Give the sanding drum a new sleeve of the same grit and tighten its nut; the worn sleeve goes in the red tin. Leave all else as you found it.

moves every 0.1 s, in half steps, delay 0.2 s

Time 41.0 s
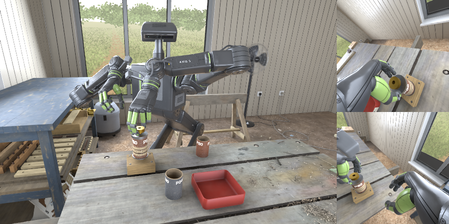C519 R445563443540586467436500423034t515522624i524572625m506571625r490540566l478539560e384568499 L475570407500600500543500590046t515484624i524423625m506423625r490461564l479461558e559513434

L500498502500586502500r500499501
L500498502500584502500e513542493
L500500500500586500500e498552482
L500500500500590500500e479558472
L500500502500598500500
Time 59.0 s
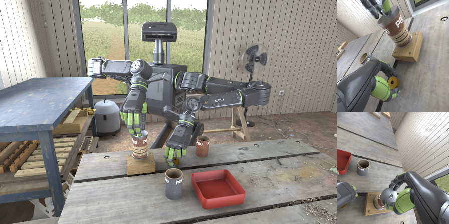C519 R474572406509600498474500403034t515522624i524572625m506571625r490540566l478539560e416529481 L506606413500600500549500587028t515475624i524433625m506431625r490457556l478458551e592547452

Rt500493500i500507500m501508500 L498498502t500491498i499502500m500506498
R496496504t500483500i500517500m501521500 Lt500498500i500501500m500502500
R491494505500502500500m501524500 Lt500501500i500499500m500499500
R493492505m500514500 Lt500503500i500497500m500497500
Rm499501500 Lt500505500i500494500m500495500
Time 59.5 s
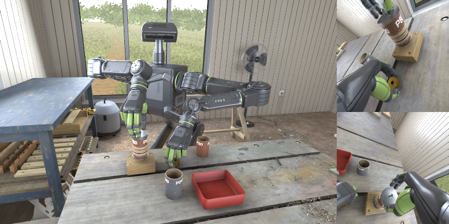C519 R474572407509600498474500403048t515515625i524579626m507579625r490540566l478539560e416529481 L506606413500600500549500587029t515476624i524432625m506431625r490457556l478458551e592547452

Rm499496500 Lt500518499i500482500m500482499r500501502l500501501
R498498502m500496500 Lt500521500i500479501m500479500r500502506l501502505
Lt500516500m500484500r500502504l500502504
R498500502 Li500492500r500502507l501502506
R500504502
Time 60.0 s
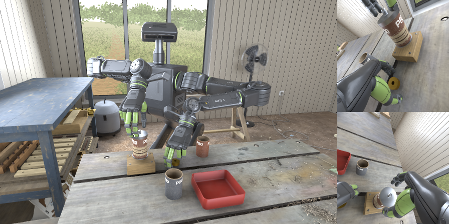C519 R473571407509600498473500404069t515505624i524588625m506590625r490540566l478539560e416528481 L506606413500600500549500587068t515495625i524412626m506411625r490458559l478460554e592547452

R500508502 Lr500500504l501500504
R500508502 Lr500500502l500500502
R500508502
R498508502
R498506502
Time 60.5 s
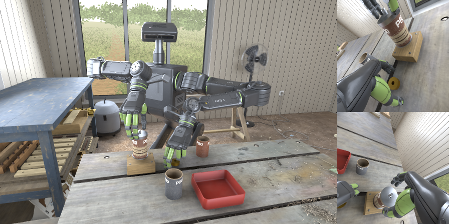C519 R473573407509600498473500404069t515505624i524588625m507589625r490540566l478539560e415529481 L506606413500600500549500587076t515499625i524408625m506408625r490460565l479461559e592547452

R498502502
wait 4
R500498504
hold
hold
Rt500501500i500499500m500499500
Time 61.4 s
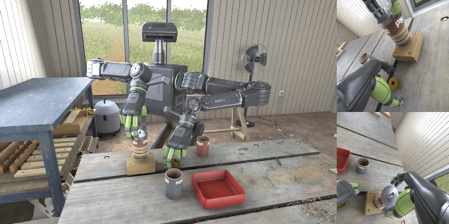C519 R473575407509600498473500404069t515505624i524588625m507589625r490540566l478539560e415530481 L506606413500600500549500587076t515499625i524408625m506408625r491460566l479461559e592547452

R498500502t500505500i500495500m500495500
R498502502
Rt500505500i500495500m500495500
R500500502t500504500i500495500m500495500
Rt500504500i500495500m500495500
Rt500504500i500495500m500495500
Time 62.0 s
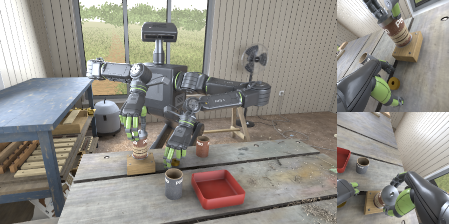C519 R473575407509600498473500404058t515510624i524583625m507584625r490540566l478539560e415530481 L506606413500600500549500587076t515499625i524408625m506408625r491460566l479461559e592547452

Rt500499500i500499500m500495500
Rt500501500m500499500
Rt500508499i500497499m500498499r500501498l501501499
R500496504t501516498i499493499m500495498r500500497l501500497 L500494502
R500486504t501519498i499492499m500493498 L498480502
R498474502t501517498i499491499r500500497l501500497 L498466502500498502500
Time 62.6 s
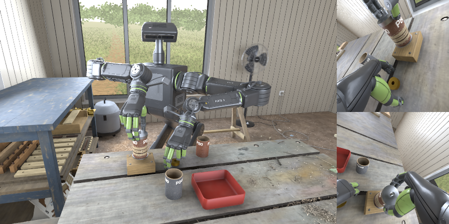C519 R473575407509600498473500404052t515512624i524579625m506579625r490540565l479539559e415530481 L506606413500600500549500587076t515499625i524408625m506408625r491460566l479461559e592547452

R496460502498502500500t501518498i499490499m500491499r500500497 L498454500499492506500
R492452501498504498500r500500497l501501497 L496448500501482510500
R476450496495510491500r500500497e491466511 L490446501501474514500
R459456490493516487500e476468516 L484446501501470516500
R441462484492522483500r500501497l500500498e464482517 L480448500498468518500
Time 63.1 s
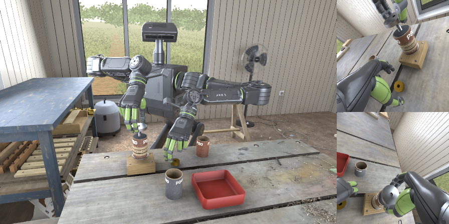C519 R472567407510599496471500404050t515513624i524579625m507578625r490540561l479540555e415527482 L505596413494600500541502591076t515499625i524408625m506408625r491460566l479461559e593547453

R429470481490526481500 L478452498498466518500
R424480479488528481500 L478456498500468518500
R424486479488528479500r500501498l500501499 L476458500500468518500
R424492479488526479500 L476460500500468518500
R422494479488526481500 L474460500500468518500
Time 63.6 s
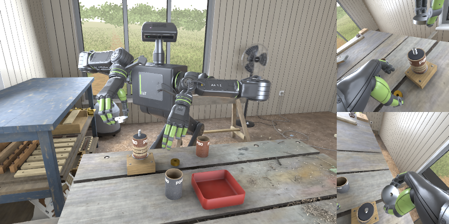C519 R457559402522596485452497412050t515513624i524579625m507578625r490540558l479540552e405523487 L500584412480598496514507599076t515499625i524408625m506408625r491460566l479461559e589542449

R427500481488526483500r499501499l500501499 L472460499500468518500
R435504484489522485500 L470462499500468518500
R451508487493516489500 L468462501500466520500
R467510491495510491500 L466462501500468520500
R482506496496506496500 L466464501500470518500
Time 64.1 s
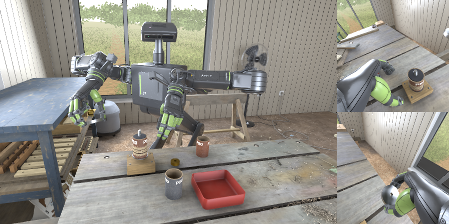C519 R437559395534588467432499427050t515513624i524579625m507578625r490542556l478542551e393527491 L492573411464592487479506598076t515499625i524408625m506408625r491460566l479461559e581533441

L466468501501472516500
L468474499499476512500
L472486499499482510500
L480500502499488506500
L490512503500494504500
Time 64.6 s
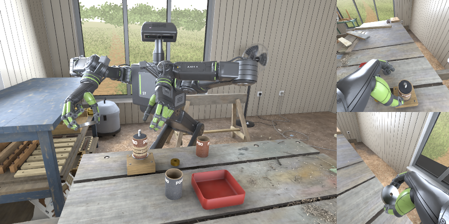C519 R433561394535587465429500430050t515513624i524579625m507578625r490542556l478542551e391529492 L483564410456586476454501589076t515499625i524408625m506408625r491460566l479461559e568524434

L498510502500498502500
hold
hold
hold
L490506499
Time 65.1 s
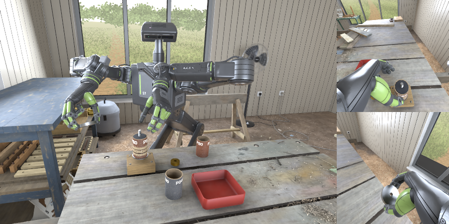C519 R434561394535587465429500430050t515513624i524579625m507578625r490542556l478542551e391529492 L481566410454585474450500587076t515499625i524408625m506408625r491460566l479461559e564523432

L482516494
L479528490
L477536490
L482542494
L492544499e483508492
L498538502e490506495
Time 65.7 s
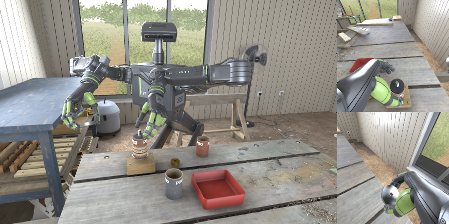C519 R433561394535587465429500430050t515513624i524579625m507578625r490542556l478542551e391529492 L476572407455585474451500587076t515499625i524408625m506408625r491460566l479461559e559524429

L500526502e494512495
L500512502
hold
L500498504
hold
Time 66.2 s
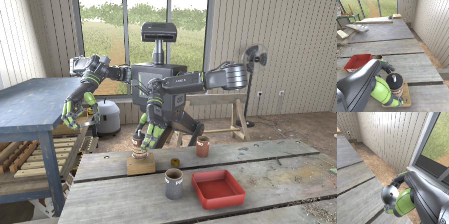C519 R434561394535587465429500430050t515513624i524579625m507578625r490542556l478542551e391529492 L475581407455585474451500587076t515499625i524408625m506408625r491460566l479461559e556527427

Lt500496500i500505500m500505500
L500500502
L500502500t500496500i500505500m500505500
Lt500496500i500505500m500505500
Lt500496500i500505500m500505500
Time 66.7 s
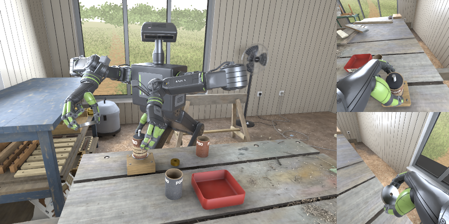C519 R433561394535587465429500430050t515513624i524579625m507578625r490542556l478542551e391529492 L475582407454585474451500587069t515496625i524412625m506412625r491460566l479461559e556527427

Lt500496500i500505500m500505500
Lt500496500i500505500m500505500
Lt500496500i500505500m500505500
Lt500496500i500505500m500505500
Lt500496500i500505500m500505500
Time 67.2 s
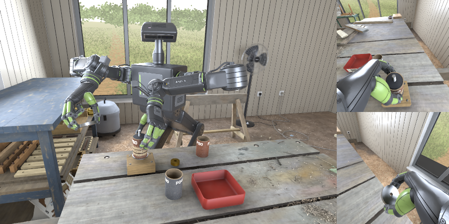C519 R433561394535587465429500430050t515513624i524579625m507578625r490542556l478542551e391529492 L475582407455585474451500587056t515491625i524420625m506419626r491460566l479461559e556527427

Lt500496500i500505500m500505500
Lt500501500i500505500m500502500
Lt500497500i500501500
Lt501491499i499503499m500503499r500500499l500500499
Lt501484498i499504499m500506498r500500497l501500497
Lt501484498i499506499m500507498
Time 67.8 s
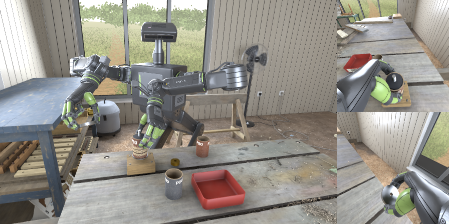C519 R433561394535587465429500430050t515513624i524579625m507578625r490542556l478542551e391529492 L475582407455585474451500587049t515489625i524426626m506424626r491460566l479461559e556527427

L500496504t501484498i499508499m500508498r500500497l501499497
L500484502r500500497l501499497
L500466502i499508499m500508498
L500446502500498500500t500485498r499500497l500500498
L500430502
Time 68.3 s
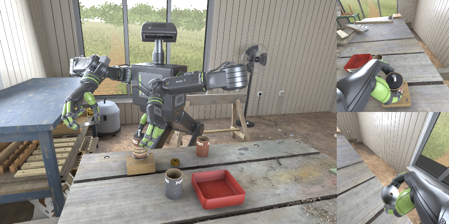C519 R433561394535587465429500430050t515513624i524579625m507578625r490542556l478542551e391529492 L475581407455585474451500587045t515486624i524426625m506425625r491460562l479460555e557527427

L498414502r500499497l500500498
L500404500e508460519
L504406498500496498500
L513414495500490498500r499499499l500499499
L529432487498486500500
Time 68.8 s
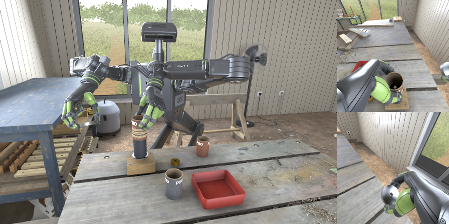C519 R433561394535587465429500430050t515513624i524579625m507578625r490542556l478542551e391529492 L476562407455585474450500587045t515486624i524426625m506425625r490459558l479460552e559519431

L544452480498486500500
L563474470500484500500r500499499l500499499
L576492463500482500500e556524521
L584510462498480500500
Rm499491497r500501500 L586522462498478500500
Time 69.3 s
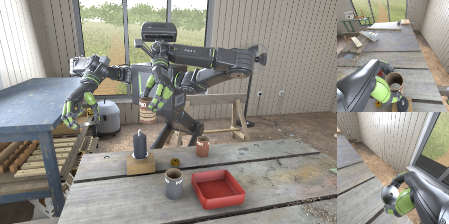C519 R433561394535587465429500430050t515513624i524579625m507578625r490542556l478542551e391529492 L486546402458586469440500580045t515486624i524426625m506425625r490458557l478459551e564517435

L584534462500478500500
L582540461500478500500
L580544463498476498500
L578546463498476498500
L576550465498478500500
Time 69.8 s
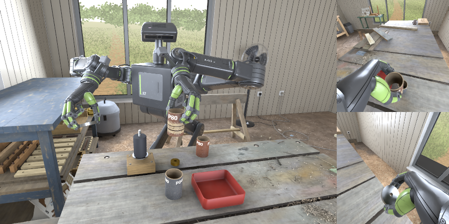C519 R433561394535587465429500430050t515513624i524578625m506578625r490543556l478542551e391529492 L509554390465585462426499567045t515486624i524426625m506425625r490458556l478458551e579529440

L573554467500480500500
L569556468500480500500
L563556472498482500500
L550552479498486500500
L536546485500488500500
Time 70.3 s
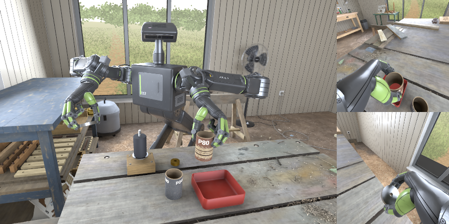C519 R434561394535587465429500430050t515513624i523578625m506578625r490543556l478542551e391529492 L530568380473585456414499551045t515486624i524426625m506425625r490458556l478458551e587540447

L519538494
L506530499
L502516502
hold
hold
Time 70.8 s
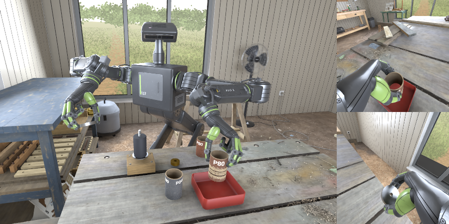C519 R433561394535587465429500430050t515513624i523578625m506578625r490543556l478542551e391529492 L538581376477585453410500543045t515486624i524426625m506425625r490458556l478458551e590544449

hold
L498508502
L498522502
L500534502
L500540504
L500538504
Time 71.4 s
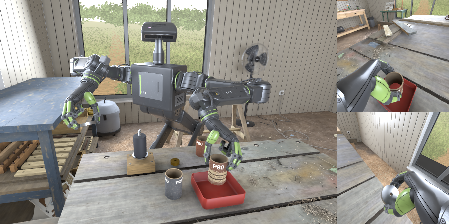C519 R433561394535587465429500430050t515513624i523578625m506578625r490543556l478542551e391529492 L538585376477585453410500543045t515486624i524426625m506425625r490458556l478458551e590545449

L498530502
L498522502
Rt500518497m501492498 L500514504
L500506504
hold
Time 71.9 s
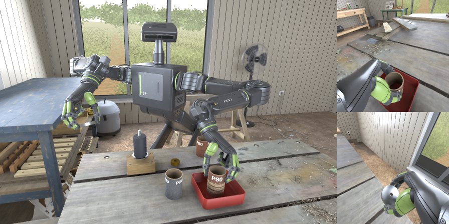C519 R433561394535587465429500430050t515513624i523578625m506578625r490543556l478542551e391529492 L538594376477585453410500543045t515486624i524426625m506425625r490458556l478458551e590546449

hold
L500494502t500488499i500506499m500506499r500499500
Lt500496500i500502500m500502500
L500494502t500501500i500499500m500499500r500501500
L500492502t500503500i500497500m500497500r500501500
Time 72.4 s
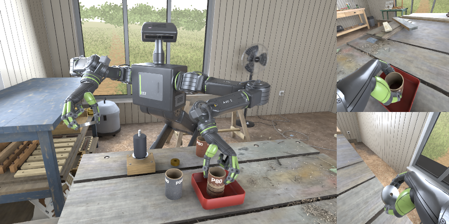C519 R433561394535587465429500430050t514513624i524578625m507578625r490543556l478542551e391529492 L538595376477585453410500543045t515486624i524426625m506425625r490458556l478458551e590546449

L498478502t500505500i500495500m500495500
L498462502t500515499i499481499m500482499r500501504l500501503
L500448502t501511500i500484500m500485500
L502444504t501506500i500489500r500501507l501502506
L501452514500508498500i500498500m500498500l500501503
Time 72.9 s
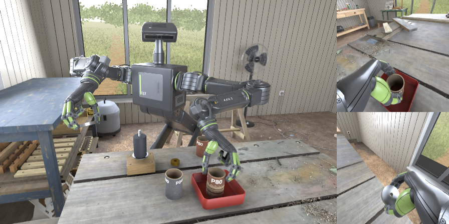C519 R433561394535587465429500430050t514513624i524578625m507578625r490543556l478542551e391529492 L538591376477585453410500543060t514493624i524418626m506418626r490459557l478459551e590545449

Rt502518497 L502466526500518498500t500498500r500500504
L504476541498526498500l500500502
L505480551500532498500r500500502
L505482555500536498500e538548570
L507486557500538500500l501500502e529554573
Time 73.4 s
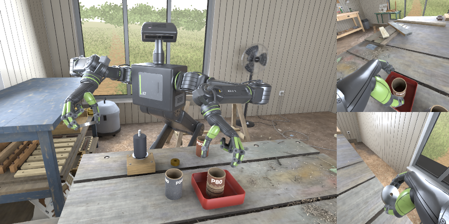C519 R433561394535587465429500430050t514513624i524578625m507578625r490543556l478542551e391529492 L539581381473586456415501553076t515499624i524408625m506408625r490460564l478461556e594548455

L505488555502538500500e524552570
L505490553502538498500
L503490551500538498500
L503494551500538498500
L503494551502538498500
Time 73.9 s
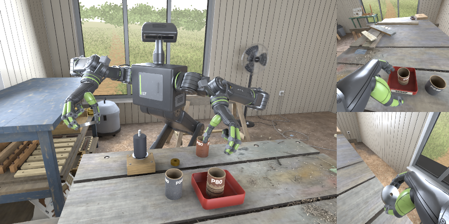C519 R434561394535587465429500430050t514513624i524578625m507578625r490543556l478542551e391529492 L540578396460586469439501579076t515498624i524408625m506408625r490460566l479461559e602560474

L503494551502538498500e501536556
L504496549500538498500e495536552
L504496549500538498500e495530550
Rt503518498 L503498551502538498500e496524546
L503500553502538498500e494522542
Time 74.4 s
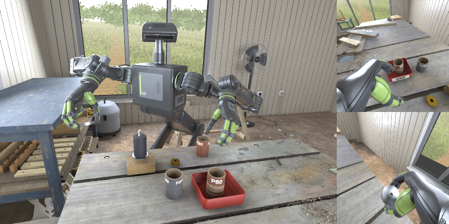C519 R434560394535587465429500430050t514513624i524578625m507578625r490543556l478542551e391529492 L540577410453587485470501596076t515498624i524408625m506408625r490460566l479461559e603570490

L503500555502538498500e492522539
L503504555502536498500e491522537
L503508551500532498500e491518537
L502512544500528498500e489520529
Rt500519497 L501516530502520498500
